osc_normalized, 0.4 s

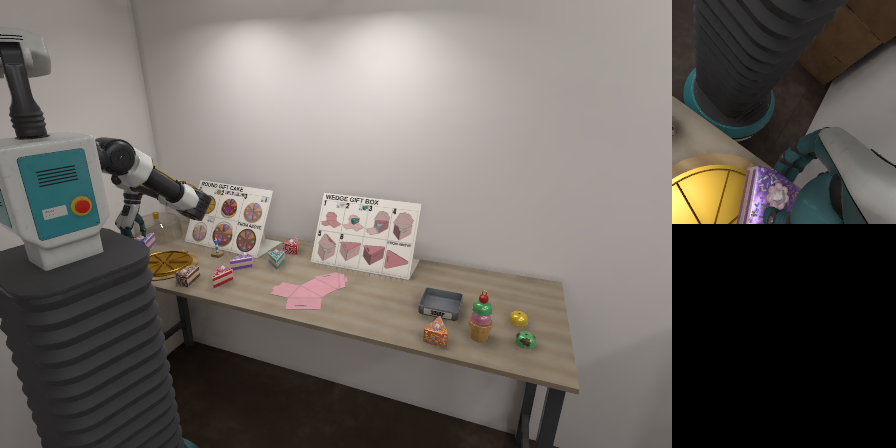R 320 -370 162, 8 -29 -95, -25 92 -30, 33, tips 15 23 124, 24 70 126, 7 70 125, -10 43 56, -22 42 51. Base. Camera -1178 365 789, 56 -75 -36, -80 -60 -1

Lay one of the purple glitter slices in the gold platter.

[0.007, -0.044, -0.325, 0.006, -0.012, -0.028, 0.63, 0.000, 0.000, 0.000, 0.000, 0.000, 0.000, 0.000, 0.000, 0.000, 0.000, 0.000, 0.000, 0.000, 0.000, 0.000, 0.000, 0.000, 0.000]
